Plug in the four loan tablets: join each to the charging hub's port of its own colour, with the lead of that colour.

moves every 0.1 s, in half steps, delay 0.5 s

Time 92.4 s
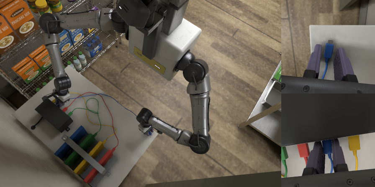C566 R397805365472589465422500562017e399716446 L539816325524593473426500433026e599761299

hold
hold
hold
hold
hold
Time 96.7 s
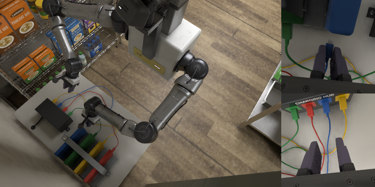C566 R413785382468586461423500564030e402709469 L447798332478593471421500562013e526737305

L492500493
L493500491
L492500488
L491500486500500500500
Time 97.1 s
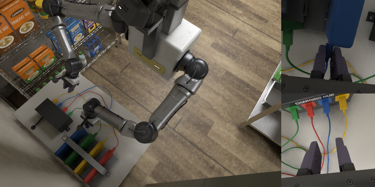C566 R413785382468586461423500564030e402709469 L446798330478593471421500562013e526737305

L488500482
L487500480
L485500479
L485498479
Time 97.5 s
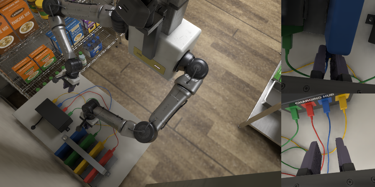C566 R413785382468587461423500564030e402709469 L445798329478593472421500562013e526737305

L485498479
hold
hold
L495498491497500503513e501494496
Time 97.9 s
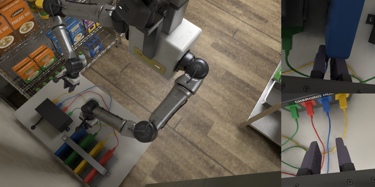C566 R413785383468587461423500564030e402709469 L445798329479594473422500562013e525736305

L501498498e502494494
L502498501
hold
hold
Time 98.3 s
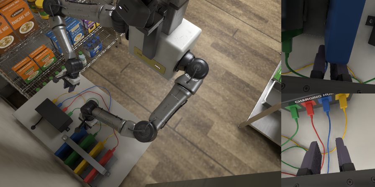C566 R413785383468587461423500564030e402709469 L444798328479594473421500562013e525736305

L502498501
L505486504
L510468513
L522442530499500502500
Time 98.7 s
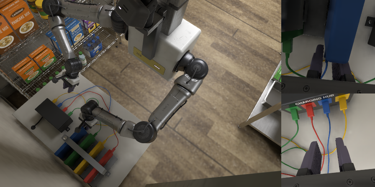C566 R412785382468586461423500564030e402709469 L444798328478593472421500562026e525736305

L537422547496500505500
L547418560491500505500e502464484
L552424564489500506534e495466491
L547436560488500508500e490472498
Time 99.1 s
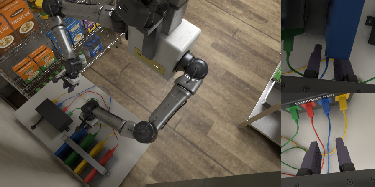C566 R413785382468586461423500564030e402709469 L445796328478593472421500562026e526735304

L542448551488500508500
L528464537491500507500
L518478525494500504500
L509490510
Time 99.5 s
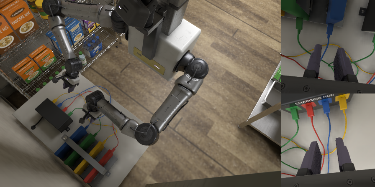C566 R413785382468586461423500564030e402709469 L453781338475591468422500562026e526728301

hold
hold
hold
hold
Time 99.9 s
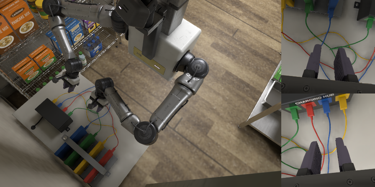C566 R413785382468586461423500564030e402709469 L460771348469587462422500562036e524725301

hold
hold
hold
hold
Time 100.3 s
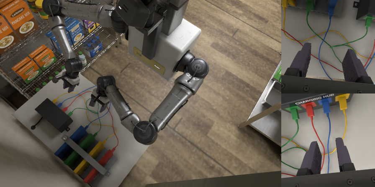C566 R413785382468586461423500564030e402709469 L461770349469587461422500562060e524725301

hold
hold
hold
hold
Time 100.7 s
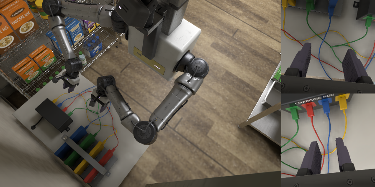C566 R413785382468586461423500564030e402709469 L461770349469587461422500562060e524725301

hold
hold
hold
hold
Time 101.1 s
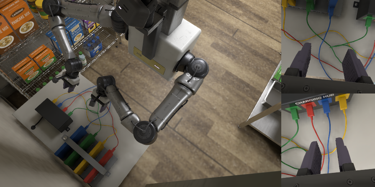C566 R413785382468586461423500564030e402709469 L461770349469587461422500562060e524725301

done
